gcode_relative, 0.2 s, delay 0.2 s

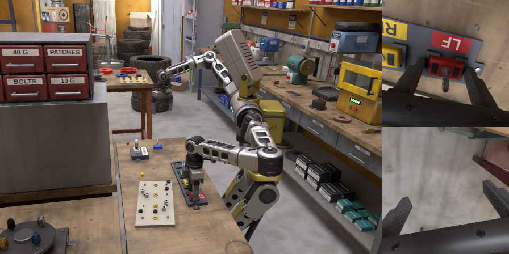R 478 -355 132, 0 0 -100, 75 66 0, 110. L 287 369 35, 0 0 -100, -26 97 0, 62. Base. Camera 307 1503 757, 0 -93 -36, -100 -1 4

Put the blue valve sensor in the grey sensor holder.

T2 G91 G1 X-0.2 Y0.1 Z28.9
